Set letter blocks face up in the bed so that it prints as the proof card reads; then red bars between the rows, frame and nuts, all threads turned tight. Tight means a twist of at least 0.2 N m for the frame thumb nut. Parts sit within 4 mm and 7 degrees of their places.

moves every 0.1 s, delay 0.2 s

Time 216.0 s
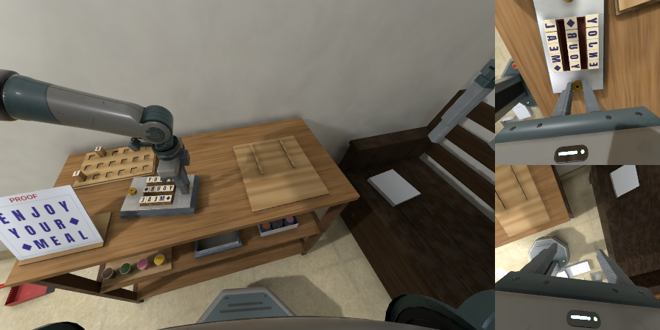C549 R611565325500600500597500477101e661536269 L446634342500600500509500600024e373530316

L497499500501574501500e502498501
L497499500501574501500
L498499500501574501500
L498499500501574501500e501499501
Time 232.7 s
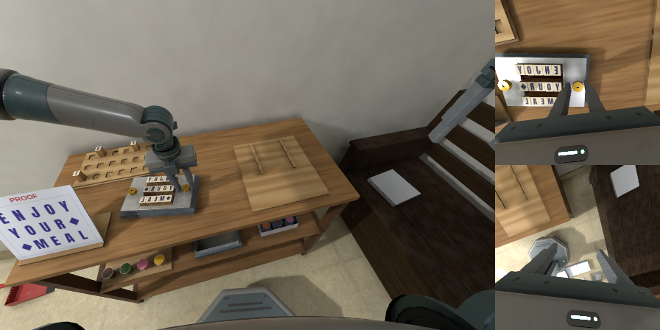C549 R611565325500600500597500477101e661536269 L446634342500600500591500543033e373529316

L499499499500426500500
L499499499500426500500
L499499499500427500500e501501501
L499500499500427500500
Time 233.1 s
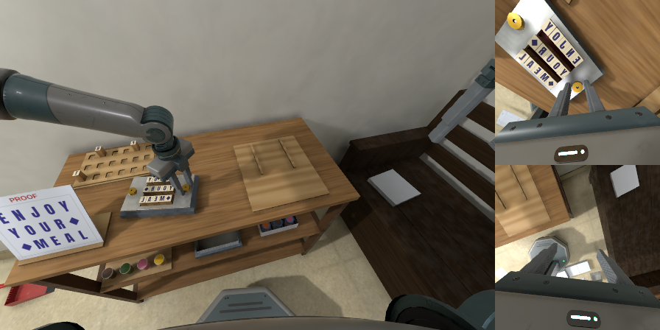C549 R611565325500600500597500477101e661536269 L446634342500600500529500596033e373529316

L499499499500426500500
L500499499500426500500e500501501
L500499499501426500500
L500499499501426500500e501500501
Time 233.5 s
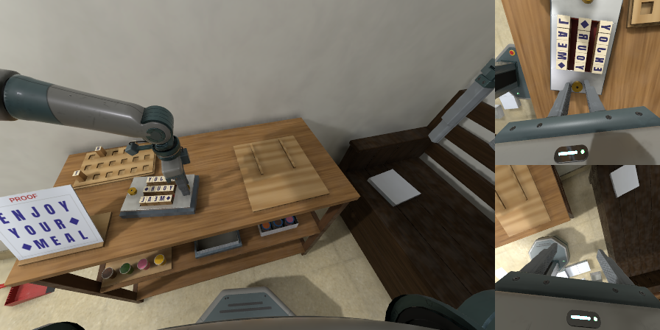C549 R611565325500600500597500477101e661536269 L446634342500600500449500586033e373530316

L499500499500426499500
L499500499500426499500e500501500
L499499499500426499500
L499499499500427500500
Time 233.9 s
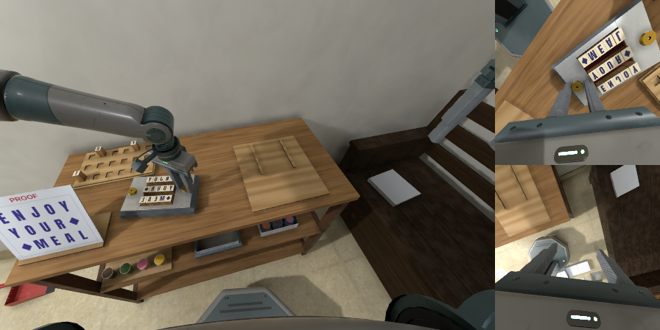C549 R611565325500600500597500477101e661536269 L446634342500600500402500520033e373531316

L500499499500427500500e500502501
L499500499500426499500
L499500499500426499500e500501500
L499500499500429499500
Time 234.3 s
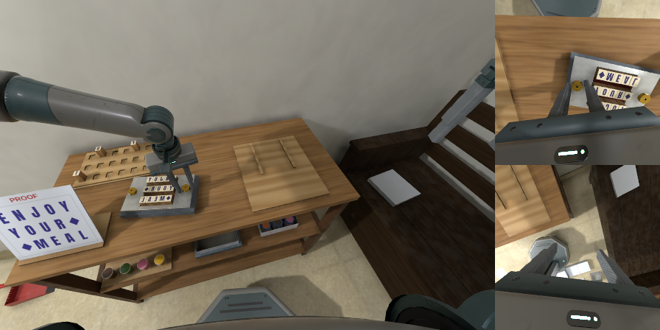C549 R611565325500600500597500477101e661536269 L446634342500600500419500441033e373531316

L499499499500442500500
L500499499500458500500
L499499499500475500500
hold
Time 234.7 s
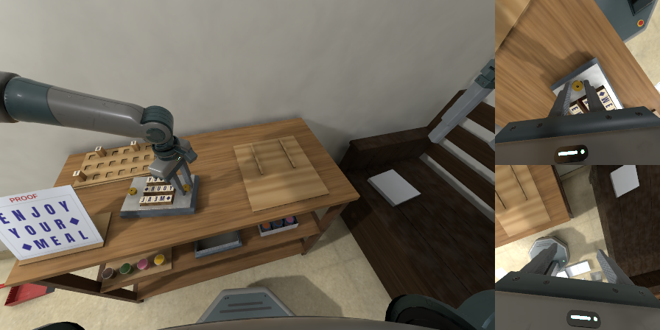C549 R611565325500600500597500477101e661536269 L446634342500600500475500403033e373531316

hold
L499500499501499500488
hold
hold
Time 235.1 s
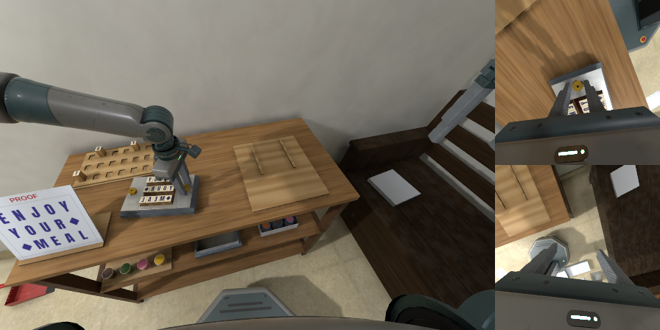C549 R611565325500600500597500477101e661536269 L446634342500600500486500401025e372532316

L500500500500500500500
L500500499500500500495
hold
hold
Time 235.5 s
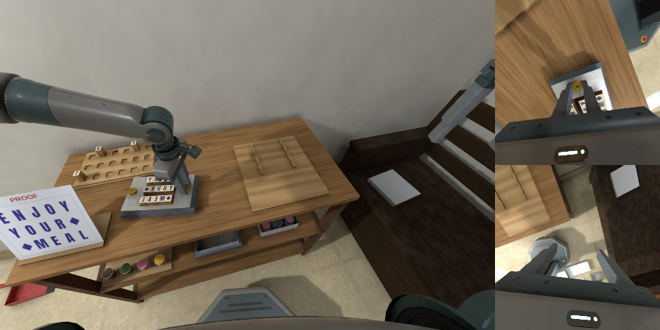C549 R611565325500600500597500477101e661536269 L446634342500600500486500401024e373532316

L500500499500523500500e501498501
L500500499500547500500
L500500499500564500500
L499500499500571500500e500499500
